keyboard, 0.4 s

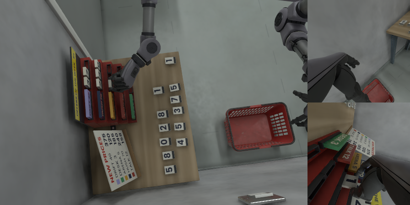R -181 967 299, -92 37 -14, 8 -16 -98, 19, tips 17 21 125, 22 65 126, 5 44 65, -12 42 58, -27 39 53. L 549 915 186, -6 98 18, 3 -18 98, 96, tips 15 12 123, 26 -105 124, 5 -106 125, -16 -106 122, -40 -102 103. Base. Camera 1101, 0 98 22, 100 0 0

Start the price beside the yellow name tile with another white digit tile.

R> a1 f1 x3 thumb -2 -8 1 index 1 6 2
